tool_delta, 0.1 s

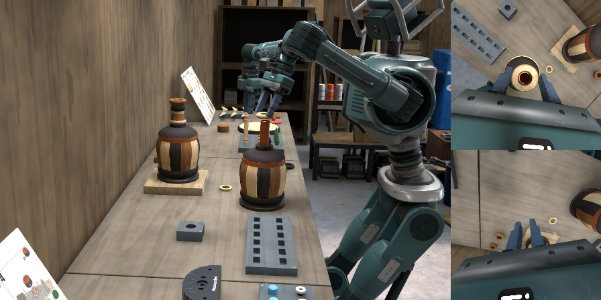R 94 382 1896, -3 100 -2, 44 0 -90, 17. L 128 326 1596, -38 91 -19, -45 0 90, 55. Base. Camera 634, 1 27 96, 100 -2 0

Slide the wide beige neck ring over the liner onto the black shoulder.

R500500500 L497500503500500500490 B500500500
